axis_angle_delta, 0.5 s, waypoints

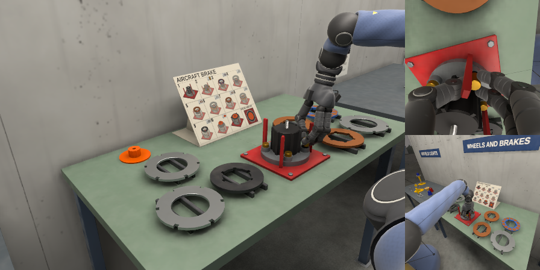R 275 -702 74, 19 17 -97, -66 75 0, 10, tips 0 -16 176, 15 17 178, -15 16 178. Base. Camera 244 291 513, 34 -85 -41, -94 -35 -4

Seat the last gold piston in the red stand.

position: 0.1 0.0 -1.0; rotation: 0.61 0.79 0.01 0.6; gripper: 0.0; thumb: 0.0 1.1 -0.5; index: 0.0 -1.0 -0.4; middle: 0.0 -0.8 -0.3
base: 0.0 0.0 0.0
